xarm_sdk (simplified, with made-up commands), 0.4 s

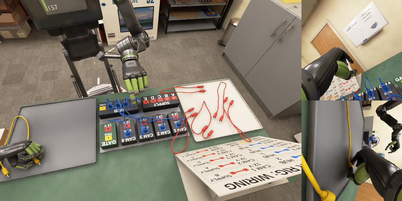R 539 -306 8, 59 34 -73, -50 87 0, 2, tips 17 33 108, 19 55 110, 7 44 69, -10 40 61, -21 40 55. L 569 98 229, 71 -15 -68, -66 17 -73, 12, tips 15 -27 124, 15 -66 125, 6 -43 74, -10 -41 66, -21 -39 59. Base. Camera 828 14 625, -49 29 -82, 44 90 5
right.set_servo_cartesian([539.5, -305.6, 7.8, -179.8, 43.1, -149.9])
right.set_gripper_position(16)
right.move_thumb(17.4, 32.7, 107.5)
right.move_index(18.8, 55.4, 109.5)
right.move_middle(6.5, 43.6, 68.5)
right.move_ring(-9.5, 39.9, 60.5)
right.move_little(-20.7, 39.9, 54.6)
left.set_servo_cartesian([569.3, 97.8, 228.9, -133.1, 1.0, -103.0])
left.set_gripper_position(110)
left.move_thumb(15.0, -27.3, 124.5)
left.move_index(15.2, -66.1, 125.2)
left.move_middle(6.4, -43.4, 74.3)
left.move_ring(-9.9, -40.6, 65.6)
left.move_little(-21.5, -39.5, 59.2)
base.move(0.0, 0.0, 0.0)

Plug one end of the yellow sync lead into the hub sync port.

right.set_servo_cartesian([539.2, -304.9, 32.8, -179.9, 43.1, -149.9])
right.set_gripper_position(0)
right.move_thumb(18.3, 41.7, 100.7)
right.move_index(21.7, 42.3, 100.5)
right.move_middle(6.6, 43.6, 64.1)
right.move_ring(-9.5, 40.8, 56.2)
right.move_little(-21.2, 40.7, 51.6)
left.set_servo_cartesian([569.0, 97.7, 229.2, -133.1, 0.9, -103.0])
left.set_gripper_position(111)
left.move_thumb(15.1, -27.3, 124.5)
left.move_index(15.5, -66.2, 125.2)
left.move_middle(6.4, -43.2, 74.7)
left.move_ring(-9.9, -40.6, 65.1)
left.move_little(-20.9, -38.9, 58.3)
